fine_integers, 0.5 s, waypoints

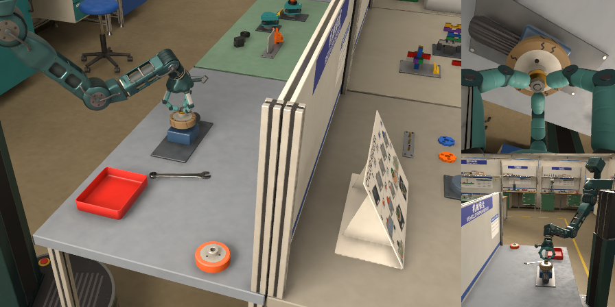R 547 270 131, 5 3 -100, -37 -93 -4, 24, tips 0 -20 136, 17 10 136, -17 10 137. Base. Camera 714 -1416 1059, 1 83 -55, 100 0 2
54666,27005,13056,-30522,5816,-638,2354,0,-2009,13607,1735,1002,13642,-1739,1004,13667,0,0,0

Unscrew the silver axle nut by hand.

54664,27082,13089,-28007,12943,-529,1305,0,-1713,13633,1304,711,13571,-1242,675,13609,12,0,1
